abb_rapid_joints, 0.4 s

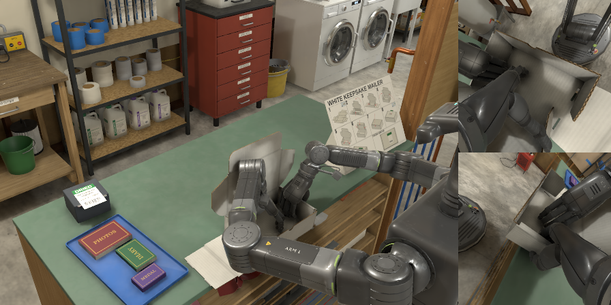R joints 65 33 -63 89 85 -76 -40, 481 -99 877, 0 -12 -99, 5 99 -12, 8, tips 15 41 120, 20 63 123, 4 64 123, -12 65 120, -28 70 109. L joints 80 20 -79 74 89 -87 -66, 510 76 894, 20 35 -92, 44 81 40, 96, tips 15 37 106, 21 -130 107, 5 -129 109, -13 -131 104, -31 -125 83. Torso joints 288. Base. Camera -196 867 1869, 61 -58 -54, -68 -73 1
T_ROB_R: MoveAbsJ [64.8,33.3,-63.4,88.7,85.4,-75.9,-40.0], vmax, fine, tool0;
T_ROB_R: g_MoveTo 7.6;
T_ROB_R: Set_thumb [14.8,41.2,120.1];
T_ROB_R: Set_index [20.1,63.1,123.2];
T_ROB_R: Set_middle [4.0,64.4,122.5];
T_ROB_R: Set_ring [-12.0,64.7,120.2];
T_ROB_R: Set_little [-27.6,69.7,109.0];
T_ROB_L: MoveAbsJ [80.1,19.7,-79.1,73.6,89.1,-87.2,-66.1], vmax, fine, tool0;
T_ROB_L: g_MoveTo 96.0;
T_ROB_L: Set_thumb [14.8,36.5,106.0];
T_ROB_L: Set_index [20.8,-129.9,106.7];
T_ROB_L: Set_middle [5.0,-128.9,108.5];
T_ROB_L: Set_ring [-12.6,-130.8,104.3];
T_ROB_L: Set_little [-30.7,-125.2,83.2];
Set_torso [288.5];
Set_base [0.0,0.0,0.0];

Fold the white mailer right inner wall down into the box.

T_ROB_R: MoveAbsJ [64.3,34.1,-62.1,89.0,87.2,-75.4,-40.8], vmax, fine, tool0;
T_ROB_R: g_MoveTo 0.0;
T_ROB_R: Set_thumb [20.2,72.3,104.0];
T_ROB_R: Set_index [20.4,46.2,118.6];
T_ROB_R: Set_middle [4.9,55.0,121.2];
T_ROB_R: Set_ring [-12.0,61.8,120.0];
T_ROB_R: Set_little [-27.7,64.0,109.0];
T_ROB_L: MoveAbsJ [80.0,19.2,-80.1,73.5,87.9,-87.0,-65.3], vmax, fine, tool0;
T_ROB_L: g_MoveTo 95.8;
T_ROB_L: Set_thumb [14.4,35.7,106.8];
T_ROB_L: Set_index [20.6,-130.3,107.4];
T_ROB_L: Set_middle [0.6,-131.8,109.6];
T_ROB_L: Set_ring [-12.5,-130.8,104.3];
Set_base [0.0,0.1,0.0];
